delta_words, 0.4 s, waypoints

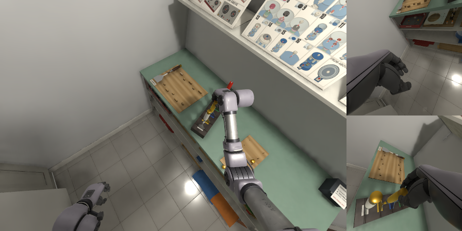R 248 669 407, 0 100 -1, -23 1 97, 17, tips 14 32 124, 22 64 125, 5 63 125, -12 41 58, -27 38 53. L -339 779 -64, 3 98 -21, 7 -21 -97, 26, tips 15 -26 124, 22 -68 126, 5 -68 126, -11 -40 66, -27 -38 59. Base. Camera 993, 0 90 44, 100 0 0

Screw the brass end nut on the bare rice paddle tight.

R away 2 cw 55 close 15t502513496i499492497m500494497r500501498l500501499 L away 1 tipaway 0 open 1t500500500i500500500m500500500r500500500l500500499 B500500500
